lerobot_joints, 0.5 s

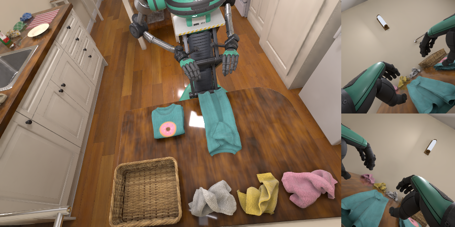R joints -28 34 -35 126 -101 -32 109, 349 -71 904, 79 21 -58, 56 16 81, 54, tips 15 13 125, 21 81 125, 4 81 125, -12 82 121, -28 83 110. L joints -44 -1 -10 127 -55 16 46, 347 77 903, 76 -26 -59, -56 19 -81, 54, tips 15 -13 124, 21 -81 125, 4 -81 126, -12 -82 122, -28 -83 109. Torso joints 317. Base. Camera 990 -120 1556, -56 -13 -82, 7 98 -20
{"right_j1.pos": -27.5, "right_j2.pos": 34.5, "right_j3.pos": -35.0, "right_j4.pos": 125.6, "right_j5.pos": -101.3, "right_j6.pos": -32.3, "right_j7.pos": 108.9, "right_grip.pos": 56, "right_thumb_x.pos": 15.2, "right_thumb_y.pos": 12.8, "right_thumb_z.pos": 124.6, "right_index_x.pos": 20.8, "right_index_y.pos": 81.4, "right_index_z.pos": 125.4, "right_middle_x.pos": 4.3, "right_middle_y.pos": 81.2, "right_middle_z.pos": 125.4, "right_ring_x.pos": -12.5, "right_ring_y.pos": 81.6, "right_ring_z.pos": 121.3, "right_little_x.pos": -27.6, "right_little_y.pos": 83.4, "right_little_z.pos": 109.5, "left_j1.pos": -44.2, "left_j2.pos": -1.3, "left_j3.pos": -10.4, "left_j4.pos": 126.5, "left_j5.pos": -54.8, "left_j6.pos": 15.7, "left_j7.pos": 45.5, "left_grip.pos": 56, "left_thumb_x.pos": 14.9, "left_thumb_y.pos": -12.7, "left_thumb_z.pos": 124.4, "left_index_x.pos": 20.9, "left_index_y.pos": -81.3, "left_index_z.pos": 125.5, "left_middle_x.pos": 4.0, "left_middle_y.pos": -81.4, "left_middle_z.pos": 125.6, "left_ring_x.pos": -12.4, "left_ring_y.pos": -81.8, "left_ring_z.pos": 121.9, "left_little_x.pos": -27.5, "left_little_y.pos": -83.2, "left_little_z.pos": 109.2, "t1.pos": 317.4, "forward.pos": 0.0, "left.pos": 0.0, "turn_left.pos": 0.0}

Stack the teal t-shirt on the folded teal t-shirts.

{"right_j1.pos": -19.7, "right_j2.pos": 37.0, "right_j3.pos": -44.7, "right_j4.pos": 115.6, "right_j5.pos": -120.0, "right_j6.pos": -45.1, "right_j7.pos": 128.2, "right_grip.pos": 55, "right_thumb_x.pos": 15.1, "right_thumb_y.pos": 13.3, "right_thumb_z.pos": 124.1, "right_index_x.pos": 20.8, "right_index_y.pos": 81.0, "right_index_z.pos": 125.6, "right_middle_x.pos": 4.3, "right_middle_y.pos": 81.1, "right_middle_z.pos": 125.4, "right_ring_x.pos": -12.5, "right_ring_y.pos": 80.6, "right_ring_z.pos": 121.3, "right_little_x.pos": -27.6, "right_little_y.pos": 83.4, "right_little_z.pos": 109.5, "left_j1.pos": -42.5, "left_j2.pos": -6.6, "left_j3.pos": -7.3, "left_j4.pos": 116.5, "left_j5.pos": -41.3, "left_j6.pos": 34.8, "left_j7.pos": 30.1, "left_grip.pos": 55, "left_thumb_x.pos": 15.0, "left_thumb_y.pos": -12.2, "left_thumb_z.pos": 124.4, "left_index_x.pos": 20.9, "left_index_y.pos": -81.2, "left_index_z.pos": 125.5, "left_middle_x.pos": 3.9, "left_middle_y.pos": -80.9, "left_middle_z.pos": 125.6, "left_ring_x.pos": -12.4, "left_ring_y.pos": -81.8, "left_ring_z.pos": 121.9, "left_little_x.pos": -27.6, "left_little_y.pos": -83.1, "left_little_z.pos": 109.2, "t1.pos": 316.7, "forward.pos": 0.1, "left.pos": -0.1, "turn_left.pos": 0.0}
